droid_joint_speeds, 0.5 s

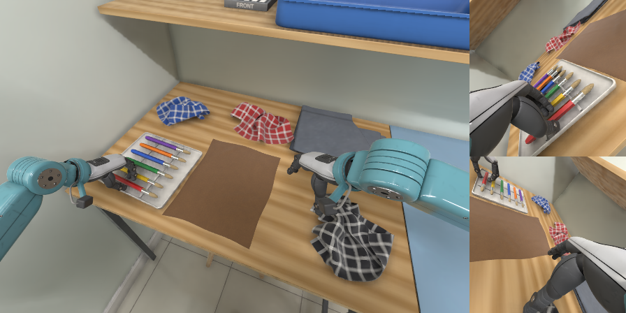R joints 64 44 -67 128 42 -78 49, 450 -110 902, 0 0 -100, 88 47 0, 96, tips 15 -12 123, 21 106 124, 4 106 125. L joints -1 43 9 112 51 -59 -9, 461 377 809, 12 -3 -99, -95 28 -12, 20, tips 15 -29 125, 21 -64 126, 4 -65 125. Torso joints 271. Base. Head 9 49. Camera 160 12 1323, 65 10 -75, 15 -99 0

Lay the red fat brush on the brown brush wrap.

[0.00, 0.00, 0.00, 0.00, 0.00, 0.00, 0.00, 0.00, 0.000, 0.000, 0.000, 0.000, 0.000, 0.000, 0.000, 0.000, 0.000, 0.00, -0.02, -0.02, -0.03, -0.01, 0.04, -0.02, 0.78, 0.000, 0.000, 0.000, 0.000, 0.000, 0.000, 0.000, 0.000, 0.000, 0.000, 0.000, 0.000, 0.000, 0.00, 0.00]
